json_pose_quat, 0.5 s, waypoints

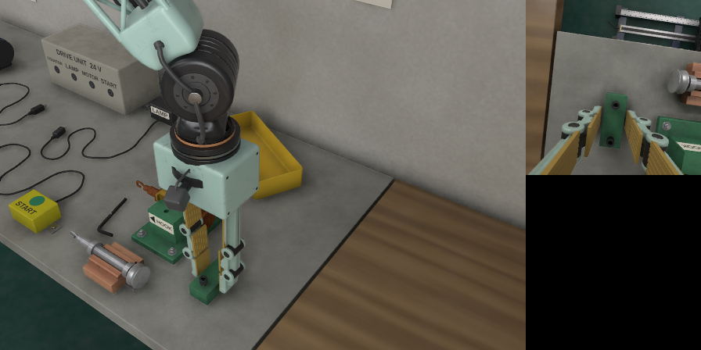R 749 458 838, 0 0 -100, -100 0 0, 43. Camera 1135 33 1482, -45 64 -62, 82 58 1
{"arm": {"position": [0.749, 0.458, 0.838], "rotation": [0.002, 0.706, -0.708, -0.001], "gripper": 0.043}}

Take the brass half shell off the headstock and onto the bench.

{"arm": {"position": [0.749, 0.459, 0.850], "gripper": 0.052}}
